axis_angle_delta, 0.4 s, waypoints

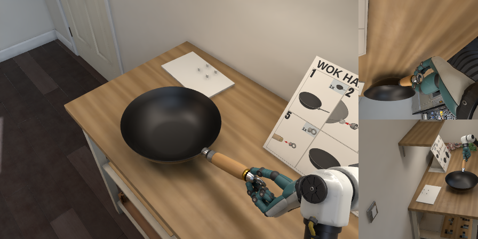R 542 -247 126, 50 83 -27, -40 -6 -92, 20, tips 14 28 124, 24 63 125, 6 64 125, -10 43 56, -22 42 51. Base. Camera 148 -221 732, 63 25 -74, 34 -94 -3

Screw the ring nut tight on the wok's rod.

position: -0.1 0.1 0.1; rotation: -0.46 -0.82 0.34 49.3; gripper: 5.1; thumb: 0.1 -1.4 0.0; index: 0.0 1.6 0.0; middle: 0.0 1.5 0.0; ring: 0.0 -0.2 0.5; little: 0.1 -0.2 0.4
base: 0.0 0.0 0.0
